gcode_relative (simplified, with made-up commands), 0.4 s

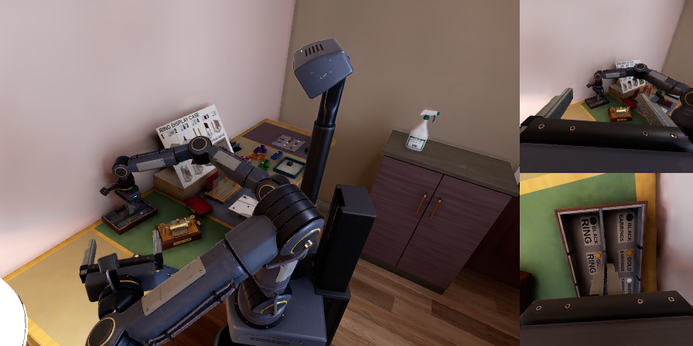R 658 -261 889, 0 0 -100, 86 -52 0, 3. L 368 267 1294, 41 -91 -7, -91 -41 0, 110. Base. Camera 96 688 1779, 2 -84 -54, -99 -9 10

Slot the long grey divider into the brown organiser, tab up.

T1 G91 G1 X0.8 Y-0.3 Z12.8 A0.0 B0.4 C0.0 S17.6
T2 G91 G1 X1.0 Y-0.4 Z-0.2
